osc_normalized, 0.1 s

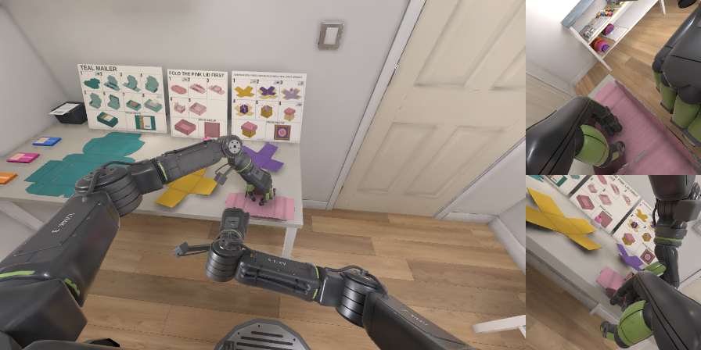R 403 134 811, 30 3 -95, 95 8 31, 16, tips 15 25 124, 15 69 125, 6 44 74, -10 41 66, -21 39 59. L 511 69 818, 2 7 -100, 19 98 7, 14, tips 15 -32 124, 24 -61 126, 6 -62 126, -10 -40 66, -21 -39 60. Base. Head 6 46. Camera 100 10 1372, 69 7 -72, 10 -99 0

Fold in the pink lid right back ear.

[0.049, 0.009, 0.015, -0.001, 0.000, 0.007, 0.66, 0.000, 0.000, 0.000, 0.000, 0.000, 0.000, 0.000, 0.000, 0.000, 0.000, 0.000, 0.000, 0.000, 0.000, 0.000, 0.000, 0.000, 0.000, 0.000, 0.000, 0.000, 0.59, 0.000, 0.000, 0.000, 0.000, 0.000, 0.000, 0.008, 0.008, -0.004, 0.000, 0.000, 0.000, 0.000, 0.000, 0.000, 0.000, 0.000, 0.000, 0.000, 0.000]
